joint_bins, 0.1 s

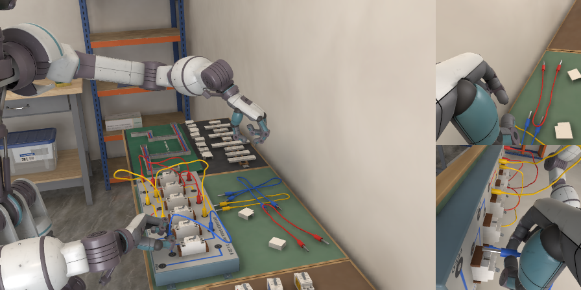R joints 14 42 -23 108 110 -43 -138, 591 -114 108, 78 50 -37, -46 86 20, 0, tips 23 43 132, 28 69 134, 9 56 79. L joints 66 52 -56 103 51 -71 38, 741 258 247, 2 -1 -100, -99 13 -3, 9, tips 24 -37 133, 26 -79 135, 9 -54 93. Torso joints 568. Base. Camera 1005 -1167 843, -24 89 -38, 97 24 -4

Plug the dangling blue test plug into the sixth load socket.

128 128 128 128 128 128 128 1 128 128 128 128 128 128 128 128 128 125 129 128 130 119 123 142 19 128 128 128 128 128 128 128 128 128 128 128 128 128
